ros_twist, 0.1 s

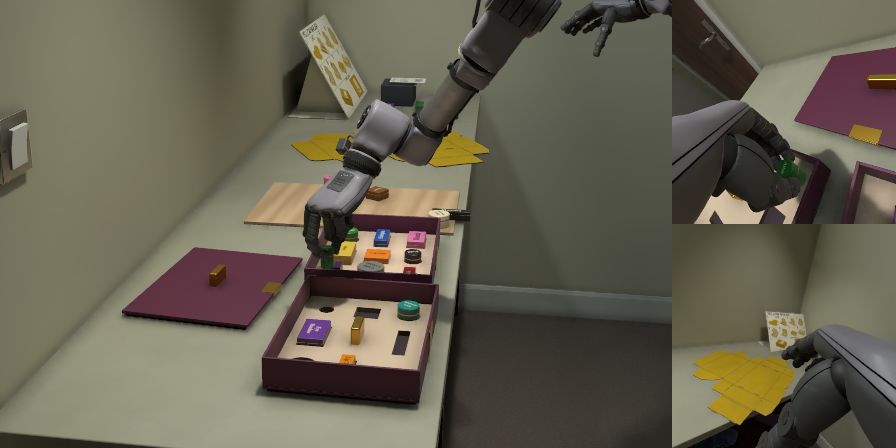R 431 -227 334, 38 42 -82, 92 -13 36, 96, tips 15 -12 123, 26 105 124, 5 106 125, -16 106 122, -40 102 103. L 130 716 107, 1 1 -100, 12 -99 -1, 15, tips 15 -31 124, 22 -63 126, 5 -61 125, -12 -43 55, -28 -40 51. Base. Camera -1093 1560 676, 77 -54 -33, -58 -82 0

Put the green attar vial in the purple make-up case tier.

right_twist: {linear: {x: 0.000, y: 0.000, z: 0.000}, angular: {x: 0.00, y: 0.00, z: 0.00}}
right_gripper: {position: 0.096}
right_thumb: {thumb_x: 0.000, thumb_y: 0.000, thumb_z: 0.000}
right_index: {index_x: 0.000, index_y: 0.000, index_z: 0.000}
right_middle: {middle_x: 0.000, middle_y: 0.000, middle_z: 0.000}
right_ring: {ring_x: 0.000, ring_y: 0.000, ring_z: 0.000}
right_little: {little_x: 0.000, little_y: 0.000, little_z: 0.000}
left_twist: {linear: {x: -0.129, y: 0.098, z: -0.069}, angular: {x: 0.01, y: 0.02, z: 0.38}}
left_gripper: {position: 0.000}
left_thumb: {thumb_x: 0.000, thumb_y: 0.000, thumb_z: 0.000}
left_index: {index_x: 0.000, index_y: 0.000, index_z: 0.000}
left_middle: {middle_x: 0.000, middle_y: 0.000, middle_z: 0.000}
left_ring: {ring_x: 0.000, ring_y: 0.000, ring_z: 0.000}
left_little: {little_x: 0.000, little_y: 0.000, little_z: 0.000}
cmd_vel: {linear: {x: 0.000, y: 0.000}, angular: {z: 0.00}}
